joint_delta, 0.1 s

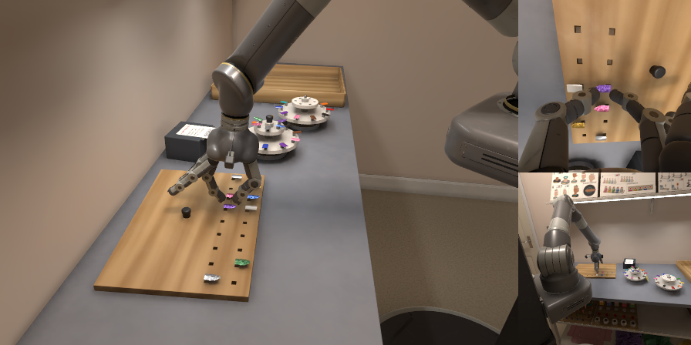R joints -59 53 -25 96 25 40 -39, 518 386 58, 6 5 -100, 73 68 8, 15, tips 0 -20 175, 30 125 157, 0 18 178, -30 116 164. Torso joints 777. Base. Camera -113 880 580, 63 -59 -50, -67 -74 2

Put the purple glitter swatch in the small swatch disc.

R505509506498507490499499t500501501i500500500m500498500r500507494 B500500500
